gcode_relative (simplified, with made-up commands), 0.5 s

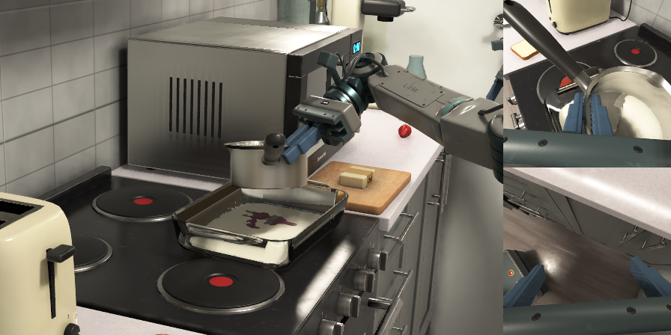R 719 -251 994, 20 38 -90, 86 -52 -3, 110. L 458 727 1084, 5 84 -54, 99 -10 -6, 9. Camera -503 1619 1451, 73 -62 -29, -64 -77 4

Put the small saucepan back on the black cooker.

T2 G91 G1 X73.8 Y23.3 Z-6.9 A-3.3 B-6.1 C-2.1 S0.0
